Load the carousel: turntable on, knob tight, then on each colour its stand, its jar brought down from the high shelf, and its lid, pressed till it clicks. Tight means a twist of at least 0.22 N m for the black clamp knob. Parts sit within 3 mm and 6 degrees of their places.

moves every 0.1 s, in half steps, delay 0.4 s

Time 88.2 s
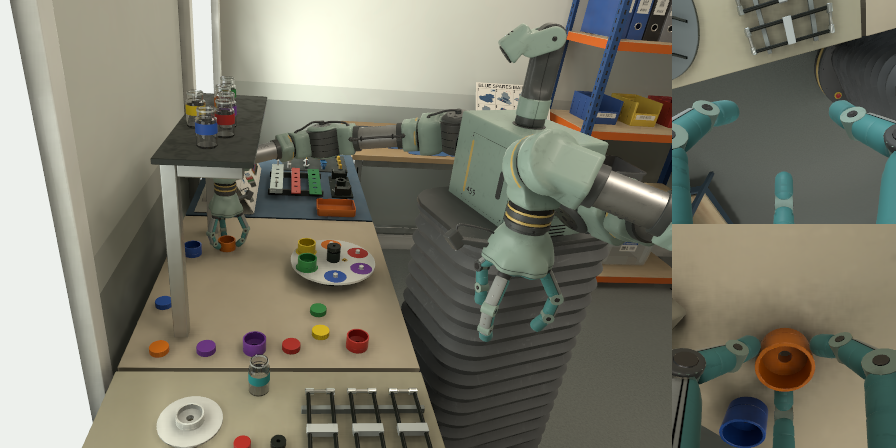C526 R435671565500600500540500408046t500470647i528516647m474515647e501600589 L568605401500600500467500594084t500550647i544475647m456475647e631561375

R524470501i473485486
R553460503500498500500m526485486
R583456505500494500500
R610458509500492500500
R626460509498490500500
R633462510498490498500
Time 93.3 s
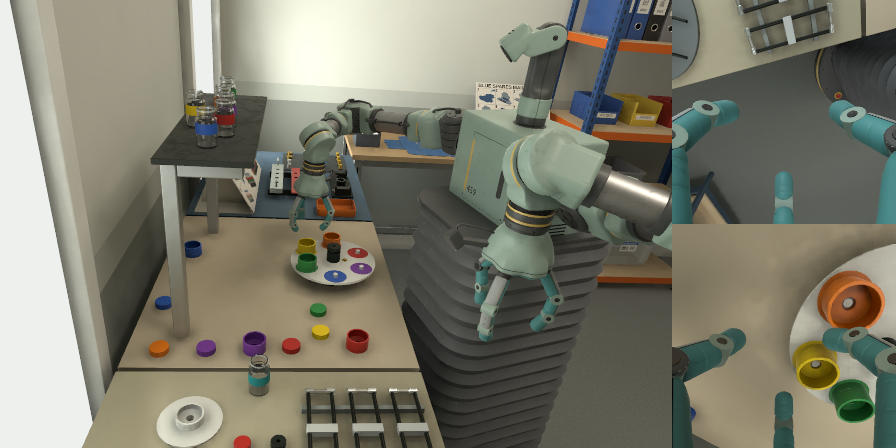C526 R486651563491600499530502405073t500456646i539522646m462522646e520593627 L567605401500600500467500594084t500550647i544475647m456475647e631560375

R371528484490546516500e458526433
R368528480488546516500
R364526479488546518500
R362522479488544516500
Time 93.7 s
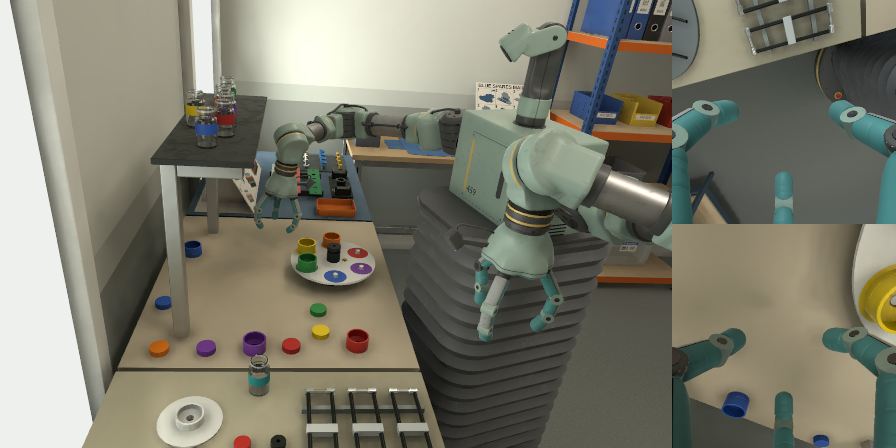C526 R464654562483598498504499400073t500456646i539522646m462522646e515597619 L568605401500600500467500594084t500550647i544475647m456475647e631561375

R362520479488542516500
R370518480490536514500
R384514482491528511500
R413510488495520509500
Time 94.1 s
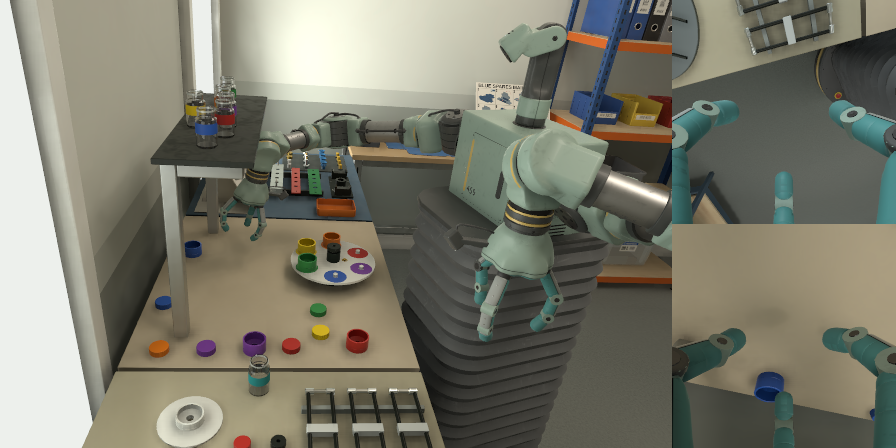C526 R442658559474597497479492403073t500456646i539522646m461522646e508601607 L568605401500600500467500594084t500550647i544475647m456475647e631561375

R440506492497512506500
R467502494
hold
hold
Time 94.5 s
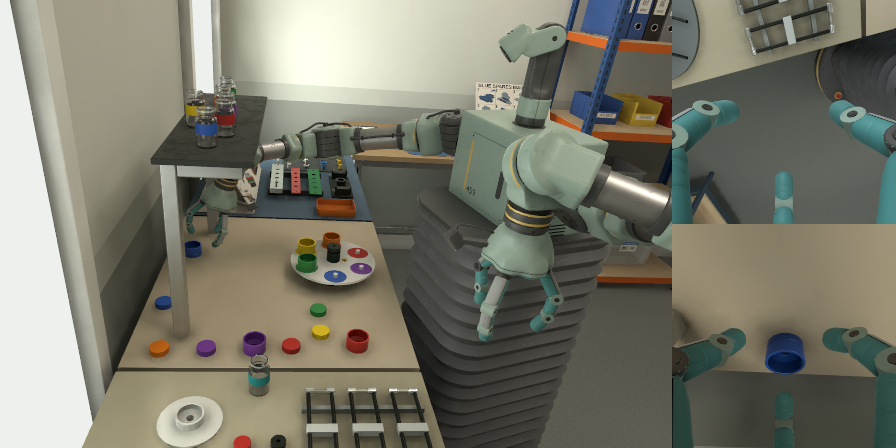C526 R420662556468595497461484409073t500456646i539522646m461522646e501603588 L567605401500600500467500594084t500550647i544475647m456475647e631561375

hold
hold
R502508502t500504500i496498500m504498500
R502520502t500505500
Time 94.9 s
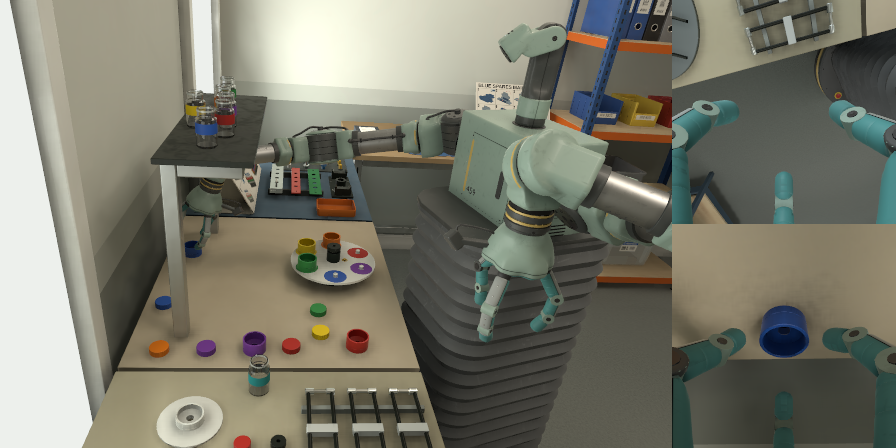C526 R414663555466594498458483411073t500456646i539522646m461522646e500602582 L568605401500600500467500594084t500550647i544475647m456475647e631561375

R504530501i496498500m504498500
R504534501t500505500i496498500m504498500
R504530501t500505500i496498500m504498500
R502526502i496498500m504498500
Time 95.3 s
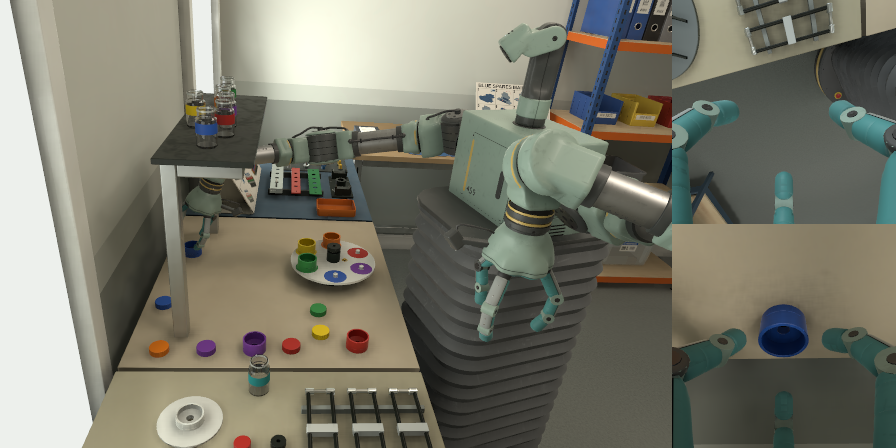C526 R414664555466594498458483411068t500458646i536521646m464521647e500603582 L568605401500600500467500594084t500550647i544475647m456475647e631561375

R504518501t500504500i496497500m504497500
Rt500504500i496497500m504497500
Rt500504500i496497500m504497500
R502498502t500504500i496498500m504498500
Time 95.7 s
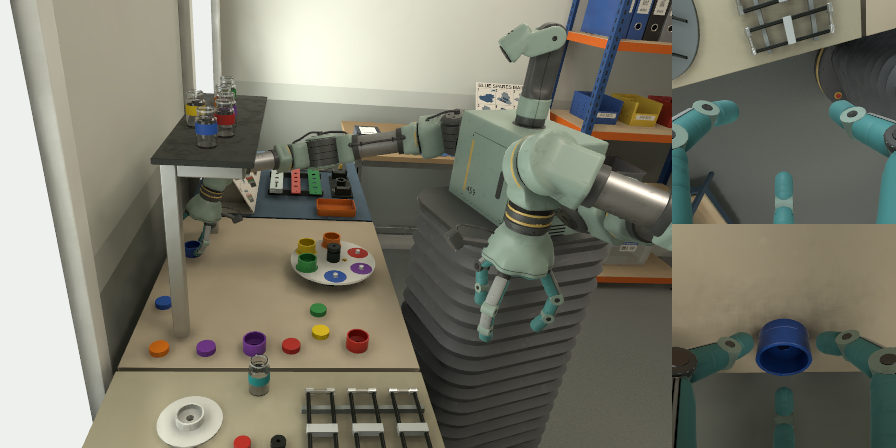C526 R414670555466594498458483411058t500464646i532519646m468519647e500606580 L568605401500600500467500594084t500550647i544475647m456475647e631561375

Rt500504500i496498500m504498500
Rt500501500i499500500m502499500
Rt500508497i489494496m512493496
R504494501t500516494i479488491m522488490
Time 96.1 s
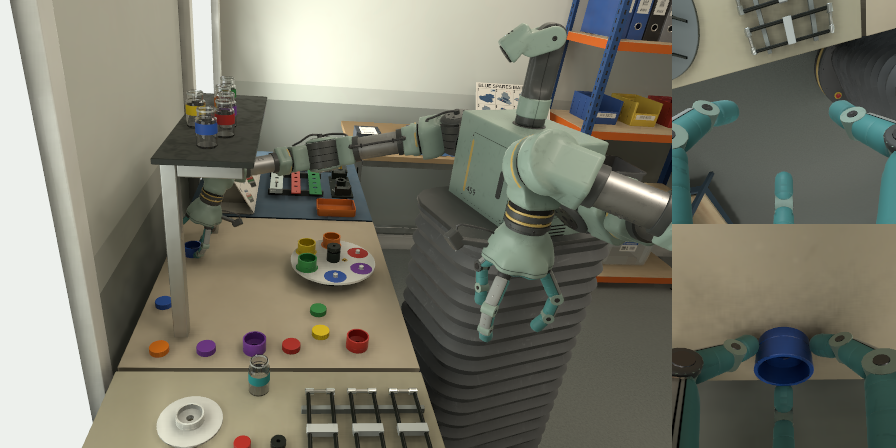C526 R414671555466594498458483411049t500468646i528516647m472516647e500606580 L568605401500600500467500594084t500550647i544475647m456475647e631561375

R512482498500498500500t500521491i473484486m528484485
R525470494500492500500m526485486
R552460485500482498500m525486488
R581458475501470496500m524486488
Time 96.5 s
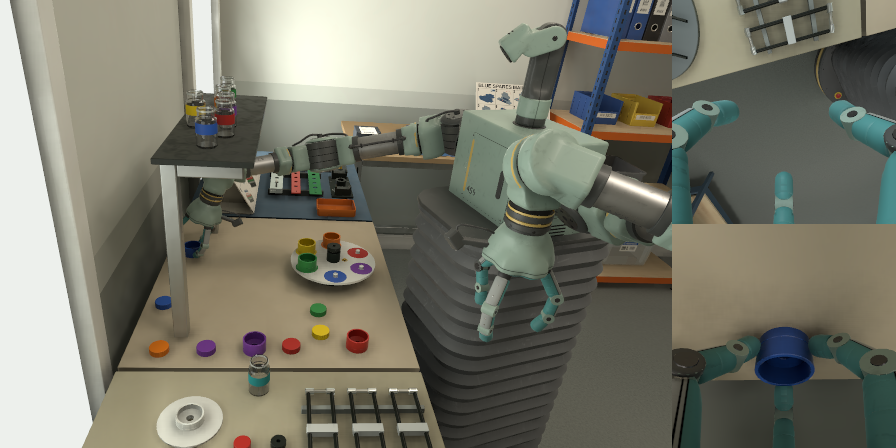C526 R414671555466594498458483411045t500470646i527515646m474515646e500606579 L568605401500600500467500594084t500550647i544475647m456475647e631561375

R603460468501462496500
R614464462501458496500i473486486
R618466461501456496500
R618466459501454494500
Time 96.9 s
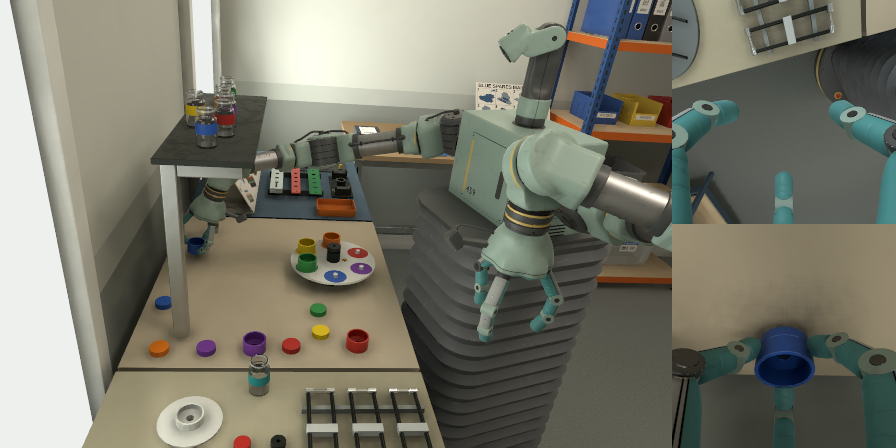C526 R420666552467594496465483408043t500471646i527514646m475515645e502605589 L567605401500600500467500594084t500550647i544475647m456475647e631561375

R616464460501454496500
R616460460499454496500
R614458460499454496500
R614458462499454496500
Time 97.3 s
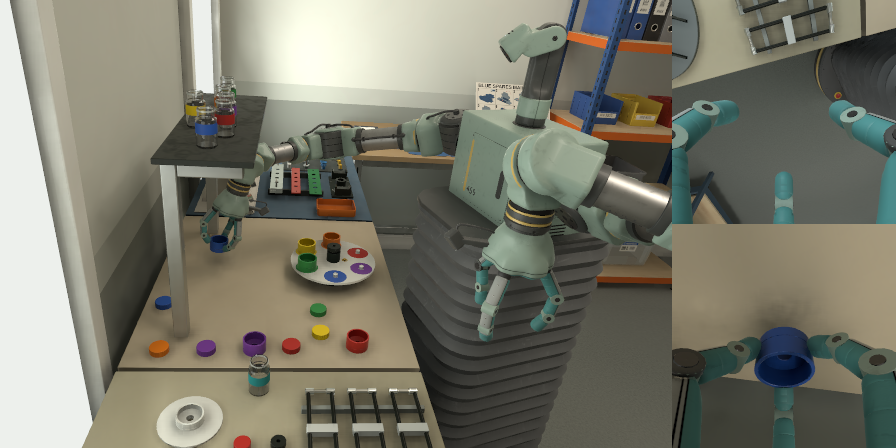C526 R438660546470595489487485402043t500471646i527515646m475514645e506604602 L568605401500600500467500594084t500550647i544475647m456475647e631561375

R614460462500454498500
R616462460498454498500
R618466459498454498500
R620472459498454498500
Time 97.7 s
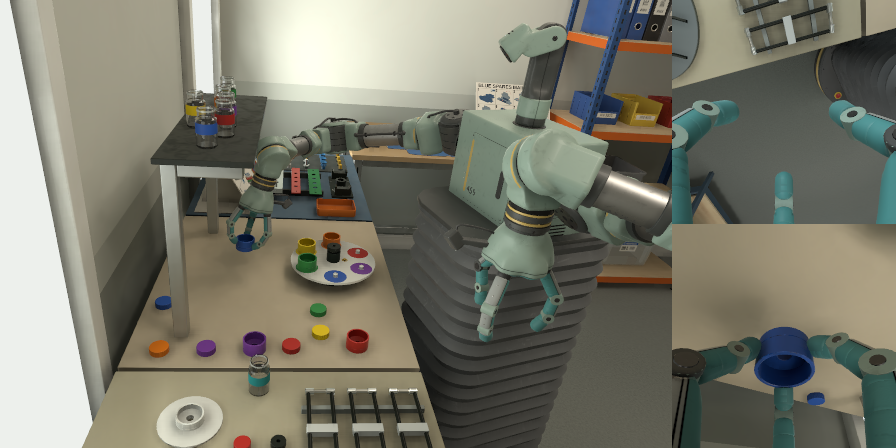C526 R457654539475595483512485402043t500471646i527515646m475514645e509601609 L568605401500600500467500594084t500550647i544475647m456475647e631561375

R622480459498454500500
R625490458496454501500
R629504458496456501500
R627516458496460501500
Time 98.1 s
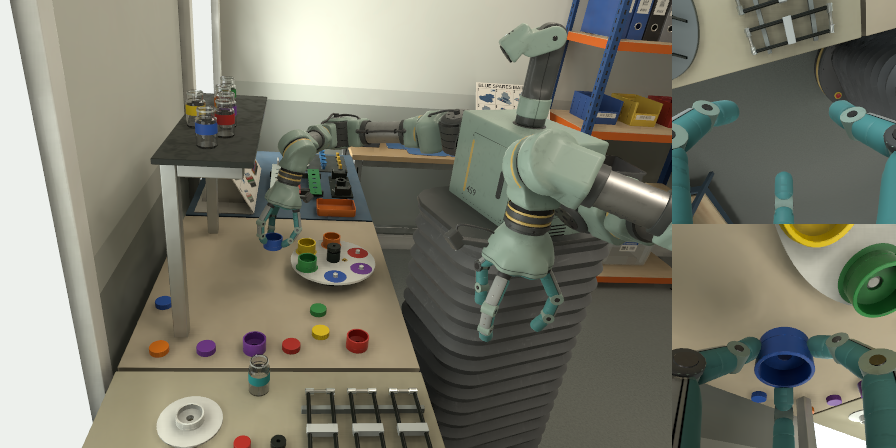C526 R476649532481595476537485408043t500471646i527515646m475514645e511600612 L568605401500600500467500594084t500550647i544475647m456475647e631561375

R618528461496466501500e496526482
R601534468496474501500
R578532477496482501500
R555526486498488500500
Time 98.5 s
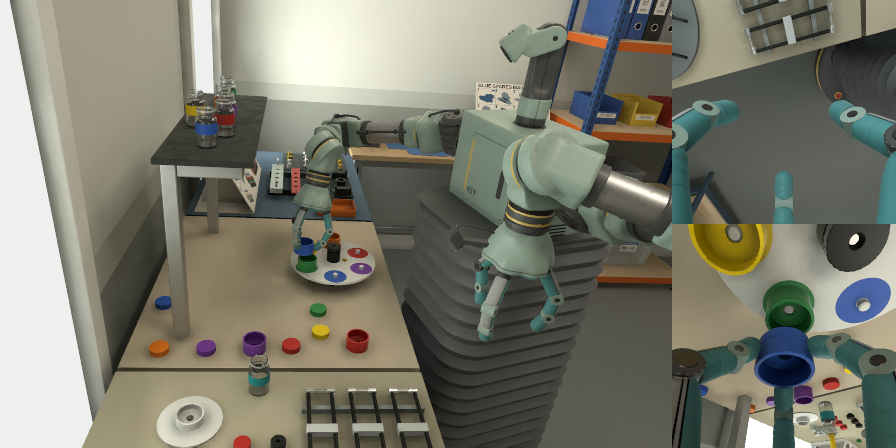C526 R496649525487595471559484421043t500471646i527515646m475514645e511601612 L568605401500600500467500594084t500550647i544475647m456475647e631561375

R531514494
hold
hold
hold
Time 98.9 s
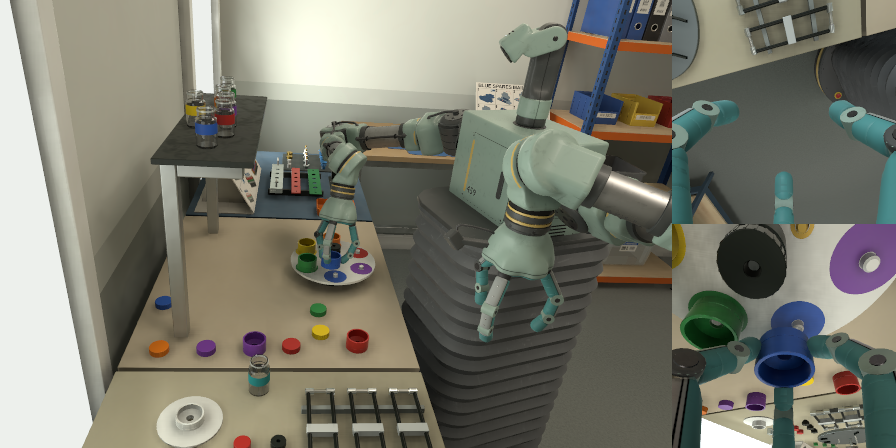C526 R510654520490594468568483429043t500471646i527515646m475514645e510606609 L568605401500600500467500594084t500550647i544475647m456475647e631561375

hold
R500498500506500497500
R498500500511500494500
R498506498513500494500
R498516500512500496500
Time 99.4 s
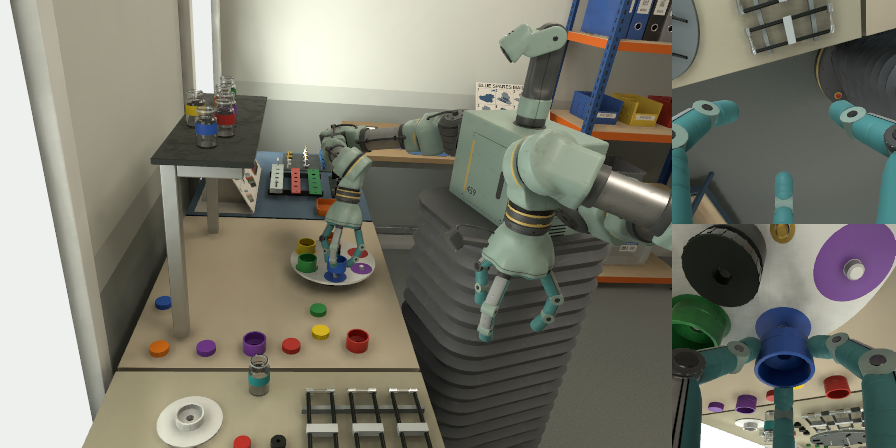C526 R512655520490594467569483430043t500471646i527515646m475514645e510607609 L568605401500600500467500594084t500550647i544475647m456475647e631561375

R500520500
R502520502
R502518502
R502514502
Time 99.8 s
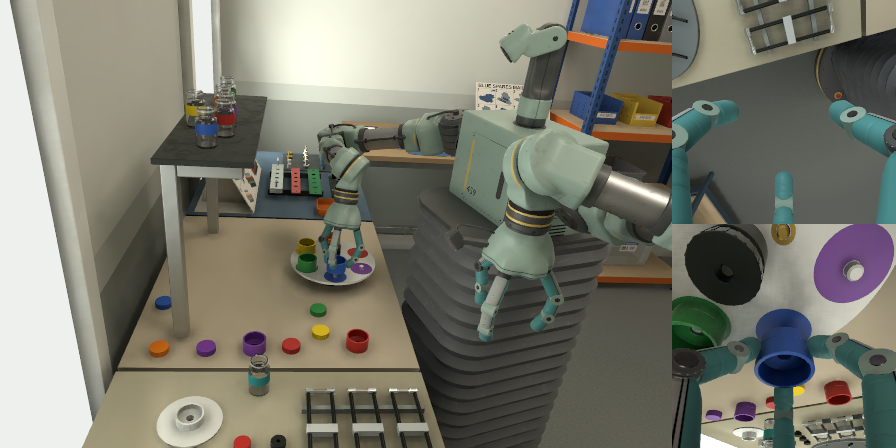C526 R512657520493596473568485429043t500471646i527515646m475514645e508606605 L568605401500600500467500594084t500550647i544475647m456475647e631561375

R500510502
R500508502
hold
hold
